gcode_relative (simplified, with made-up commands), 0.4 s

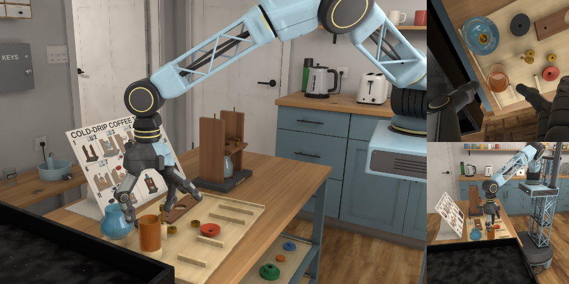R 627 571 939, 0 1 -100, -43 -90 0, 78, tips 0 -52 176, 30 123 158, 0 49 178, -30 124 157. Camera 105 1268 1358, 43 -86 -28, -89 -45 1

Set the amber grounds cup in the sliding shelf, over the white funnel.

G91 G1 X1.0 Y-0.4 Z-23.2 A0.0 B0.0 C0.0 S62.3
M100 (thumb) 0.0 5.2 0.0
M100 (middle) 0.0 -4.9 0.0
